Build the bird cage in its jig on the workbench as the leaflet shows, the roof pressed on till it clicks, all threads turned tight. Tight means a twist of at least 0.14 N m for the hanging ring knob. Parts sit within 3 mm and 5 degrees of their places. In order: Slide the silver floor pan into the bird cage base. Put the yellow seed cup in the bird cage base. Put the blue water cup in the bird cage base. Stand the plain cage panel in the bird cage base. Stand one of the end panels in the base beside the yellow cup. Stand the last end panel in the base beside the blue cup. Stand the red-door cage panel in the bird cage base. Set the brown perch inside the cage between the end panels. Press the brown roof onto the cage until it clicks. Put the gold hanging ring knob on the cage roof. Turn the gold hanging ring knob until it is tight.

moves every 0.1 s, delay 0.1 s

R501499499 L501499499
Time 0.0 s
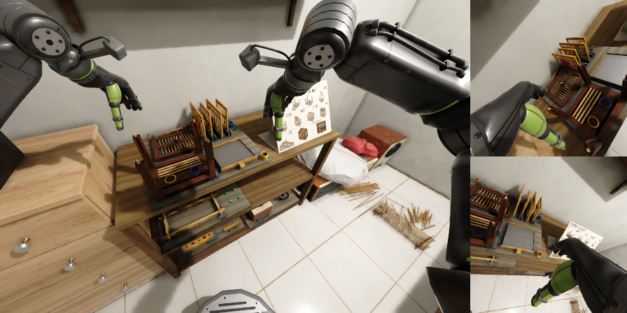C542 R526552347500600500493500600096t515488623i521606624m504606625r487607622l472604602e598529302 L425552357500600499506499400096t515512623i521394624m504394625r487393622l472396602e385544284

R501497499 L501496499
R501490499e500492500 L501490499e500492501
R500482499e500483500 L500482499e500483500
R500475499e499478500 L500475499e501478501
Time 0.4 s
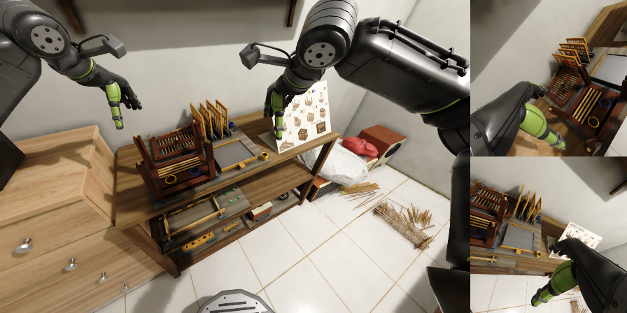C542 R526551347500600500493500600096t515488623i521606624m504606625r487607622l472604602e598529302 L425551358500600499506499400096t515512623i521394624m504394625r487393622l472396602e385544285

R501476498e499479501 L500475498e502479502
R501476498e499479501 L501476499e501479501
R500477499e499478501 L501477499e501478501
R500478499e500479500 L501478499e500478500
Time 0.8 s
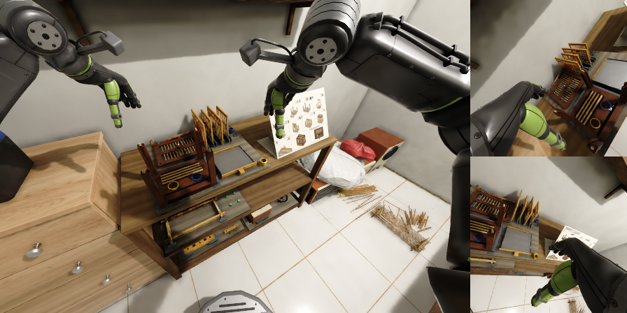C542 R526550347500600500493500600096t515488623i521606624m504606625r487607622l472604602e598530302 L425550358500600499506499400096t515512623i521394624m504394625r487393622l472396602e385545285

R501479499e500480500 L501479499e500480500
R501480498e500481500 L501480498e500481500
R501484499e501483501 L501483498e499483500
R501491499e501489501 L500490499e499489499
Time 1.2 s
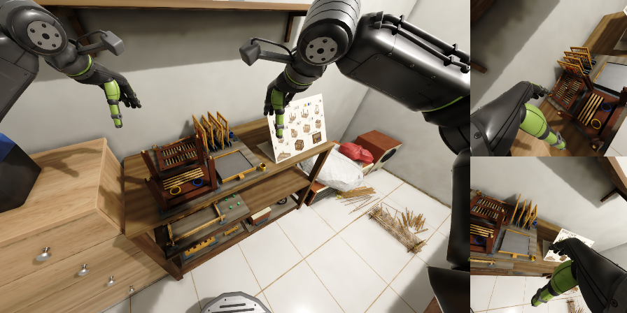C542 R526551347500600500493500600096t515488623i521606624m504606625r487607622l472604602e598529302 L425550357500600499506499400096t515512623i521394624m504394625r487393622l472396602e385543285

L500497499
hold
hold
hold
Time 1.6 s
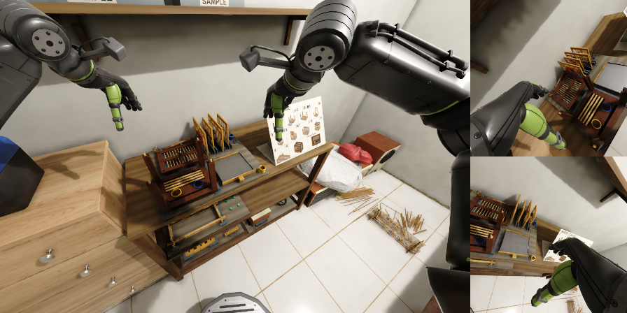C542 R526552346500600500493500600096t515488623i521606624m504606625r487607622l472604602e599530301 L425552357500600499506499400096t515512623i521394624m504394625r487393622l472396602e385544284

hold
L501498499 B500497505
R500499499 B499490515
B498481529
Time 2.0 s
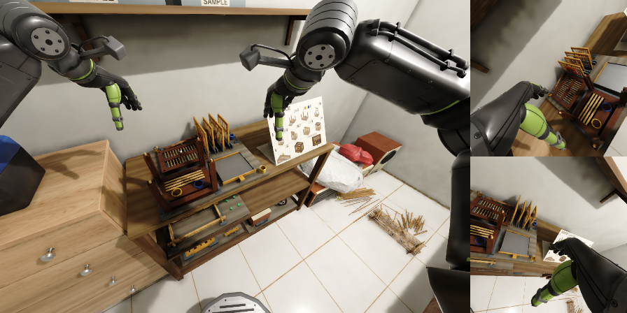C542 R526552346500600500493500600096t515488623i521606624m504606625r487607622l472604602e599529301 L425552357500600499506499400096t515512623i521394624m504394625r487393622l472396602e385544285

B498472542
B499465554
B499459562
B498455569
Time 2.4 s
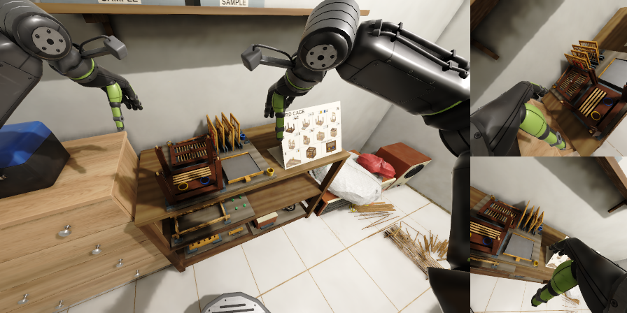C542 R527552346500600500493500600096t515488623i521606624m504606625r487607622l472604602e599530299 L426551357500600499506499400096t515512623i521394624m504394625r487393622l472396602e385544288

B498452573
B499452575
B499453572
B499457566
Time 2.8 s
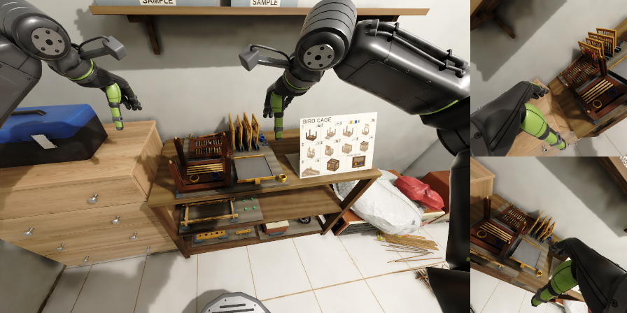C542 R526552347500600500493500600096t515488623i521606624m504606625r487607622l472604602e598530299 L425551357500600499506499400096t515512623i521394624m504394625r487393622l472396602e384544288

B498461559
B498468550
B499475539
B499484526
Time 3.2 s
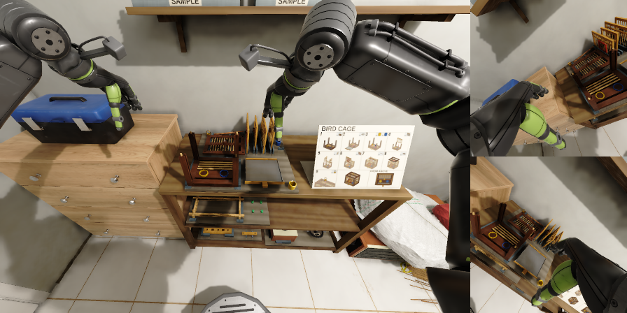C542 R526552347500600500493500600096t515488623i521606624m504606625r487607622l472604602e597530302 L425551357500600499506499400096t515512623i521394624m504394625r487393622l472396602e384544284

B499493512
hold
hold
hold
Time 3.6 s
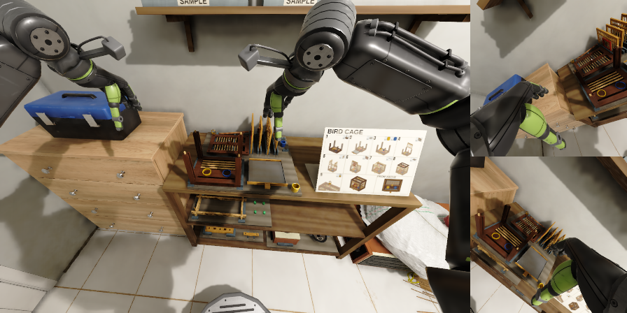C542 R526552347500600500493500600096t515488623i521606624m504606625r487607622l472604602e598529302 L425552357500600499506499400096t515512623i521394624m504394625r487393622l472396602e385544284

hold
hold
hold
hold
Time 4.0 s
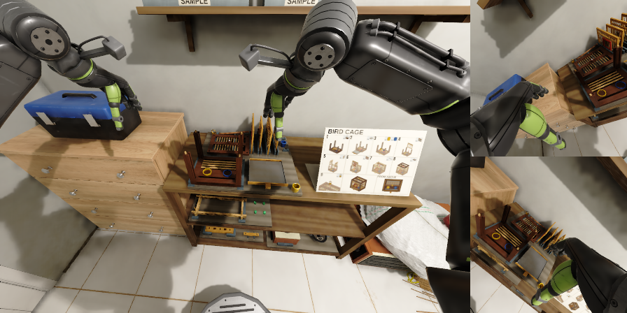C542 R526552346500600500493500600096t515488623i521606624m504606625r487607622l472604602e598529302 L425551357500600499506499400096t515512623i521394624m504394625r487393622l472396602e385544284

hold
hold
hold
Ri501500500m501500500r500484501l500495502
Ri502500500r500456492l502471507
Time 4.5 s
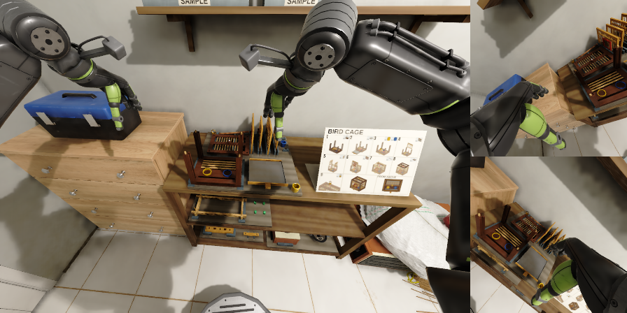C542 R526552346500600500493500600096t515488623i521606624m504606625r487606622l472604602e598529302 L425551357500600499506499400096t515512623i521394624m504394625r487393622l472396602e385544284

Ri502500500m502500500r502438465l506442491
Rr503452448l507442463
Rr502479458l505467455
Rl501493467
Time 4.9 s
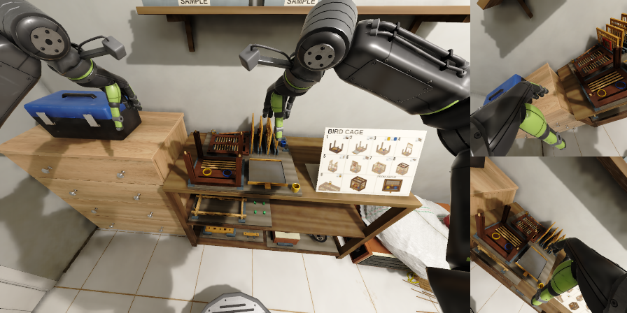C542 R526552346500600500493500600096t515488623i523606624m506606625r490540580l479540582e598529302 L425551357500600499506499400096t515512623i521394624m504394625r487393622l472396602e385544284

Rr500500495l500500489
R501500499t500503501i501496501m500496500r500500496l500501495
R503511501t500512501i500485501m500488500
R505525505500501500500m500488500
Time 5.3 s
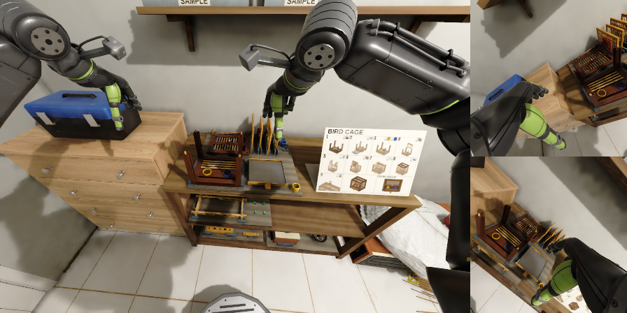C542 R526552346500600500493500600096t515488623i523604625m506606625r490540569l479538562e598530302 L425551357500600499506499400096t515512623i521394624m504394625r487393622l472396602e385544284

R507537509500502500500t500513500i500489500m500488500
R508545510500503500500t500511500i500489500m500488500
R508548511500503500500t500513500i500488500m500488500
R508549511500503500500t500512500i500490500m500488500e508523499
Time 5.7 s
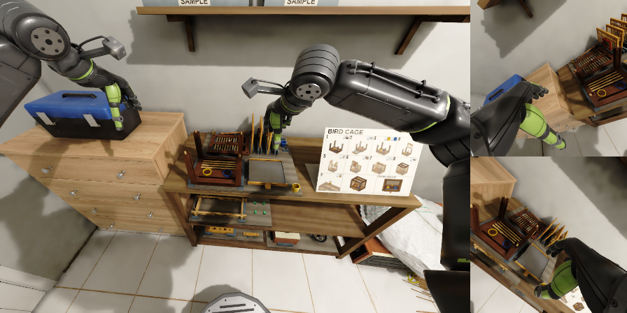C542 R529567350500600500496500600069t515504624i523587626m506590625r490540567l478539560e601538302 L425551357500600499506499400096t515512623i521394624m504394625r487393622l472396602e385544284

R508548510501503500500t500510500i500498500m500496500r500501499l501500499e506522499
R509548510501503500500t500501500i500498500m500498500l501500500e505522499
R508548511500503501500t500506499i500495499m500495499e504523499
R508547511500503501500t501522496i499486498m500487497r500500497l500500498e502521500
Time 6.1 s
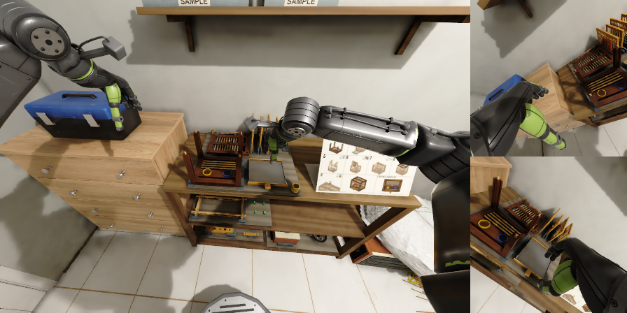C542 R532589356500600500500500600048t515516624i523579626m506580625r490540566l479540559e604548301 L425552357500600499506499400096t515512623i521394624m504394625r487393622l472396602e385544284

R508544510500502500500t500503500i500498500m500498500r500499500l500499500
R508541509501502500500t500494501i501504501r500500501
R507540508501502500500
R507537508500502500500
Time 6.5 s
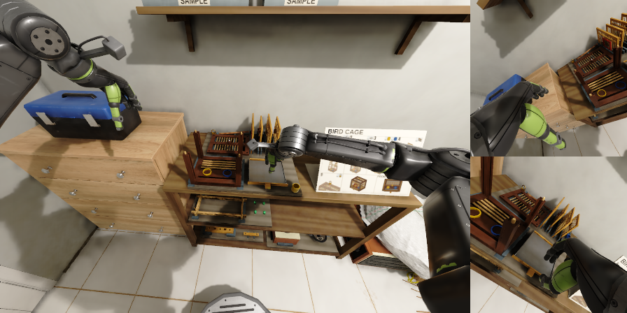C542 R535609361500600500504500600036t515523624i523574625m506575625r490540566l479539559e604557301 L425551357500600499506499400096t515512623i521394624m504394625r487393622l472396602e385544284

R506536508500502500500
R506535508501503500500
R504532506e494513502
R502527503
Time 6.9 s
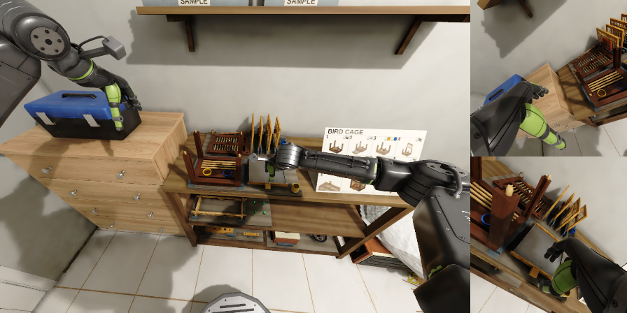C542 R538625365500600500508500600045t515517624i524577626m506577625r490540566l479539559e603565301 L425551357500600499506499400096t515512623i521394624m504394625r487393622l472396602e385544284

R501515500500500500500
R501505499
R501499499
hold
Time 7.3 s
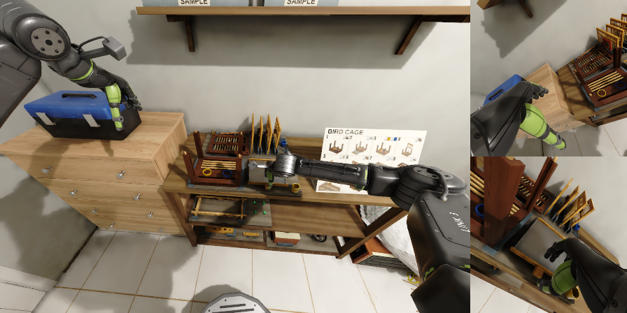C542 R539634366500600500508500600045t515517624i524577626m506577625r490540566l479539559e602568301 L425552357500600499506499400096t515512623i521394624m504394625r487393622l472396602e385544284

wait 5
R500498498
hold
R500498499
hold
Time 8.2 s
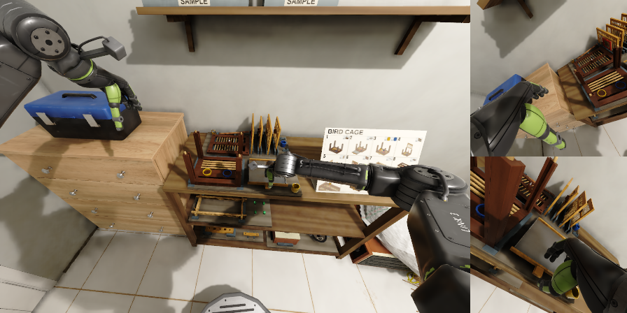C542 R539633366500600500508500600045t515517624i524577626m506577625r490540566l479539559e602568301 L425552357500600499506499400096t515512623i521394624m504394625r487393622l472396602e385544284

hold
R501507499
R501515499
R500519499
R500517500
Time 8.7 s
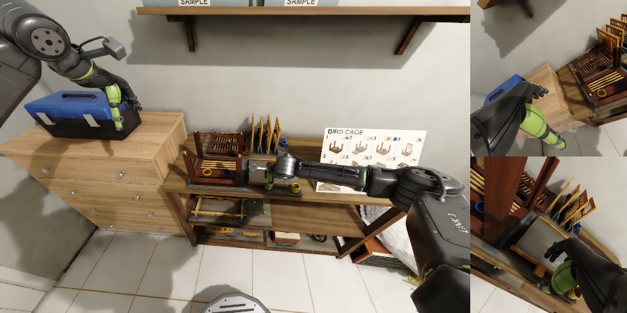C542 R539637366500600500508500600045t515517624i524577626m506577625r490540566l479539559e602569301 L425552357500600499506499400096t515512623i521394624m504394625r487393622l472396602e385544284

R500511499
hold
hold
hold
